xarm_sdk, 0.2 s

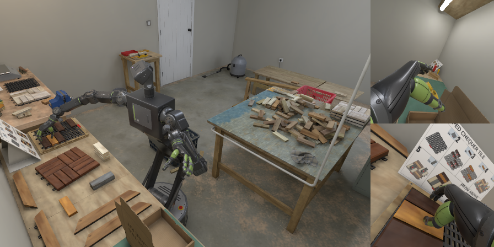R 424 -722 62, 17 -2 -99, 97 -19 17, 54, tips 15 14 125, 23 83 125, 6 83 126, -10 40 66, -21 39 59. L 388 503 413, 92 20 -34, 8 -94 -34, 96, tips 15 12 123, 21 -106 124, 4 -106 125, -13 -107 122, -28 -104 102. Base. Camera 971 977 1126, -68 -49 -54, -59 81 1
right.set_servo_cartesian([424.4, -721.9, 62.5, 170.3, -0.7, 78.9])
right.set_gripper_position(474)
right.move_thumb(15.3, 14.5, 124.6)
right.move_index(23.3, 83.2, 125.5)
right.move_middle(6.3, 82.9, 125.6)
right.move_ring(-9.6, 40.4, 66.1)
right.move_little(-21.2, 38.7, 59.2)
left.set_servo_cartesian([388.2, 503.3, 413.0, -135.1, -61.0, -36.3])
left.set_gripper_position(850)
left.move_thumb(15.1, 12.0, 123.1)
left.move_index(21.1, -105.7, 124.2)
left.move_middle(4.0, -106.3, 125.3)
left.move_ring(-12.5, -106.9, 121.6)
left.move_little(-28.2, -104.4, 102.2)
base.move(0.0, 0.0, 0.0)

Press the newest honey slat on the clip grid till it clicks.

right.set_servo_cartesian([430.7, -708.5, 82.4, 169.8, -0.6, 78.9])
right.set_gripper_position(588)
right.move_thumb(12.4, 2.4, 124.7)
right.move_index(23.3, 84.1, 125.5)
right.move_middle(6.3, 83.8, 125.6)
right.move_ring(-9.7, 39.6, 65.6)
right.move_little(-21.0, 38.4, 58.7)
left.set_servo_cartesian([391.9, 498.5, 414.1, -134.9, -60.8, -36.4])
left.move_thumb(15.0, 11.9, 123.1)
left.move_index(21.1, -105.6, 124.2)
left.move_middle(4.0, -106.2, 125.3)
